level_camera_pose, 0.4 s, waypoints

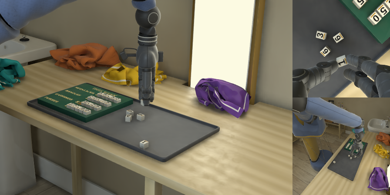R 13 563 1463, 0 100 0, 0 0 100, 12, tips 0 -17 176, 15 19 178, -15 16 177. Base. Camera 629, 1 36 93, 100 -2 0
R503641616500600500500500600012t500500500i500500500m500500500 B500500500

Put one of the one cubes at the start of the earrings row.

R484640620500600500434500575000t500502499i500496499
